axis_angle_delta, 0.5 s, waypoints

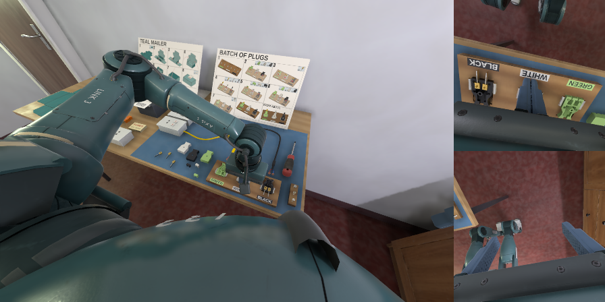R 329 -350 201, 0 0 -100, 0 -100 0, 110. L 353 77 30, 0 1 -100, 0 100 1, 0. Base. Head 23 49. Camera 101 30 485, 61 26 -75, 39 -92 0

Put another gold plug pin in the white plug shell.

left position: 0.0 0.0 -0.3; gripper: 1.5
head: -0.1 0.0
